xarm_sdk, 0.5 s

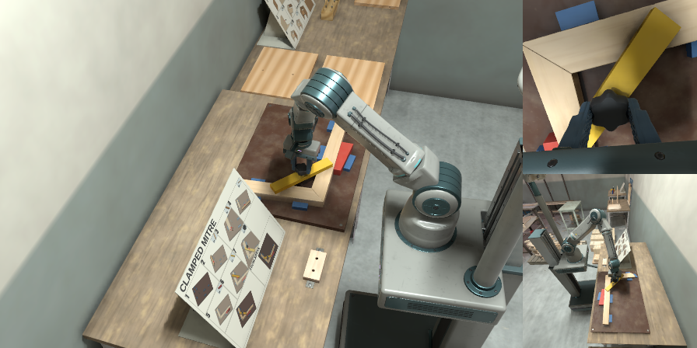R 441 -254 94, 0 -1 -100, 98 -19 0, 40. Base. Camera 274 906 1346, 17 -65 -74, -98 -20 -5
arm.set_servo_cartesian([441.2, -254.4, 93.6, 179.9, 0.5, 79.2])
arm.set_gripper_position(306)
base.move(0.0, 0.0, 0.0)

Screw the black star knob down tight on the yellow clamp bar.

arm.set_servo_cartesian([441.2, -256.4, 93.4, 179.6, 0.9, 14.2])
arm.set_gripper_position(228)
